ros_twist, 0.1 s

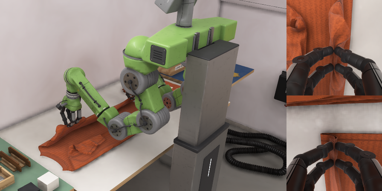R 483 -269 858, 18 0 -98, -98 0 -18, 0, tips 19 -7 147, 18 9 147, -18 7 147, -18 -8 147. L 461 222 902, 15 0 -99, 99 1 15, 0, tips 18 7 146, 18 -9 146, -18 -7 147, -18 8 147. Base. Camera -664 1171 1776, 53 -72 -44, -78 -62 6

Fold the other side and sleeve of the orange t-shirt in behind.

right_twist: {linear: {x: -0.032, y: -0.002, z: -0.037}, angular: {x: -0.02, y: -0.12, z: 0.01}}
right_gripper: {position: 0.000}
right_thumb: {thumb_x: 0.000, thumb_y: 0.000, thumb_z: 0.000}
right_index: {index_x: 0.000, index_y: 0.000, index_z: 0.000}
right_middle: {middle_x: 0.000, middle_y: 0.000, middle_z: 0.000}
right_ring: {ring_x: 0.000, ring_y: 0.000, ring_z: 0.000}
left_twist: {linear: {x: -0.077, y: -0.006, z: -0.068}, angular: {x: -0.04, y: -0.18, z: 0.08}}
left_gripper: {position: 0.000}
left_thumb: {thumb_x: 0.000, thumb_y: 0.000, thumb_z: 0.000}
left_index: {index_x: 0.000, index_y: 0.000, index_z: 0.000}
left_middle: {middle_x: 0.000, middle_y: 0.000, middle_z: 0.000}
left_ring: {ring_x: 0.000, ring_y: 0.000, ring_z: 0.000}
cmd_vel: {linear: {x: 0.000, y: 0.000}, angular: {z: 0.00}}
